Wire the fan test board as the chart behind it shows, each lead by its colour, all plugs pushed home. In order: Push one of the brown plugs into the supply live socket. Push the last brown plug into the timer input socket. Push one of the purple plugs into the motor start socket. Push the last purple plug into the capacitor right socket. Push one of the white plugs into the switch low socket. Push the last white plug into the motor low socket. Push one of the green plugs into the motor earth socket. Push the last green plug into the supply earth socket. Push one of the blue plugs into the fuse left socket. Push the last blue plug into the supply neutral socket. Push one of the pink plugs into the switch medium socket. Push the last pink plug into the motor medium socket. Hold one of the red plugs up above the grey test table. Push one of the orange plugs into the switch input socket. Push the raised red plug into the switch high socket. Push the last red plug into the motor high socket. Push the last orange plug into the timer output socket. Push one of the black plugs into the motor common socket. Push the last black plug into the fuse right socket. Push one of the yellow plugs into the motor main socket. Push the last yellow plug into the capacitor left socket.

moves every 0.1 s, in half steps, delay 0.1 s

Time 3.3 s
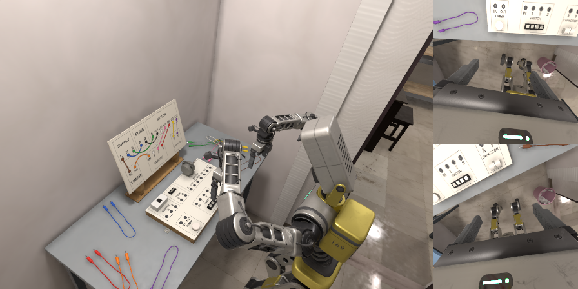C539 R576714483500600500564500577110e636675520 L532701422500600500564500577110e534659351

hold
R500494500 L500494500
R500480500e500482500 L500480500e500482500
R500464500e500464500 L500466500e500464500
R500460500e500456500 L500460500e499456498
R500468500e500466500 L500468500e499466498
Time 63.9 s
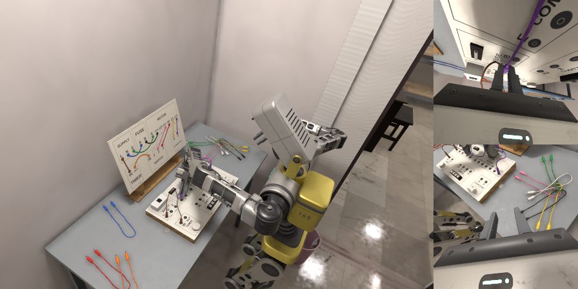C539 R587738552429566474465500594036e684698524 L489766466481578440595500470011e511694433

L524456519519484496500e484458484
L540466530531476494500
L553476541540470494500
L560480549547466494500
L562484553553462496500
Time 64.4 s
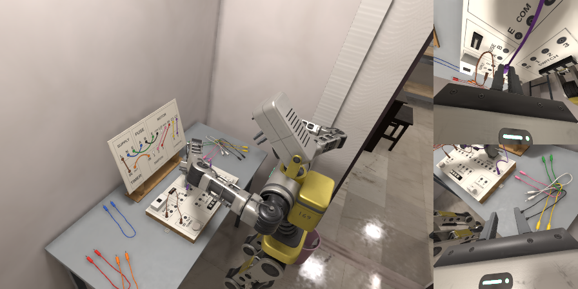C539 R587738552429566474465500594036e684698524 L499756473494591460599502489011e505686425

L563486554555462499500
L561486555554462502500e479486459
L559488556552462507500e486482467
L556488555553460512500
L555490554552462515500
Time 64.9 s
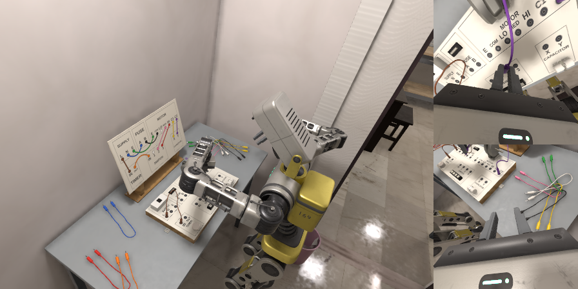C539 R587738552429565474465500594036e684698524 L515752488496600507597502525011e500682415

L555490554549462518500
L554488552548462524500
L552488551547462526500
L551488549545462527500
L546490545542462529500
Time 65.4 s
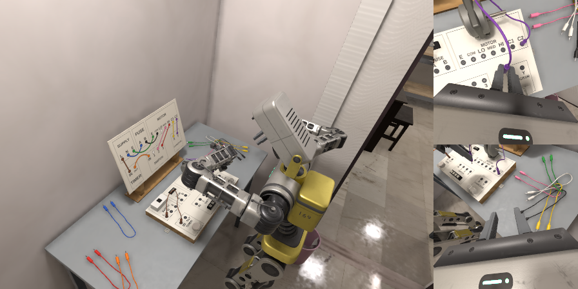C539 R587738552429566474465500594036e684698524 L529749502468585543582502557011e506681426

L539502537535468526500
L532518528526474522500
L520538519518484515500e543536547
L510550510509492508500e525544525
L504550503e506558503
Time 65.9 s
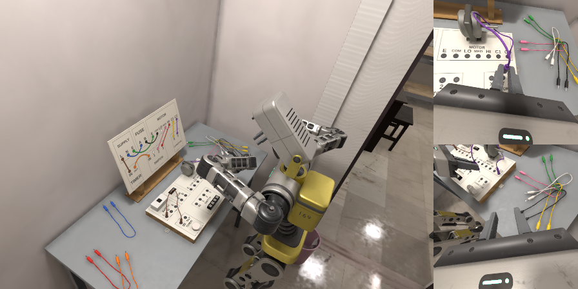C539 R587738552429566474465500594036e684698524 L537756510442563551566500575011e518691441

L502544499e498560492
L497530499e497544490
L500520500e499528494
Le501516497
L500502500
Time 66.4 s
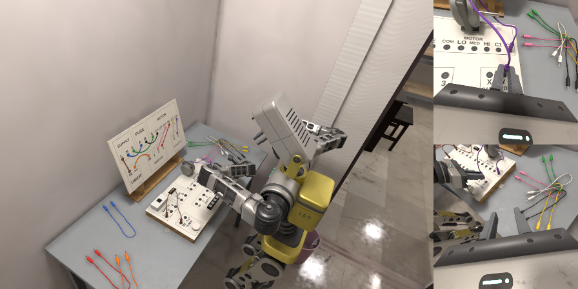C539 R587738552429566474465500594036e684698524 L538763510442563551566500575011e518701439

hold
L500502500
hold
hold
hold
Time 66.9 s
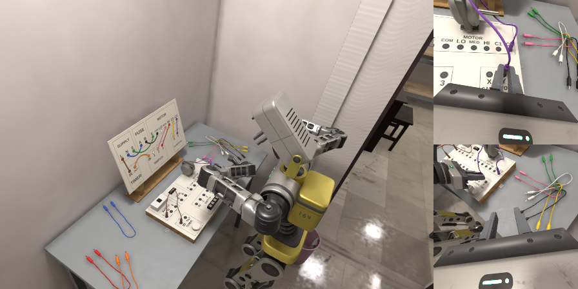C539 R587738552429566474465500594036e684698524 L538763510442563551566500575011e518701439

hold
hold
L502500499
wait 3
L502502499501500502500
L503506501504500503500
L503510501
L500510500501500502500
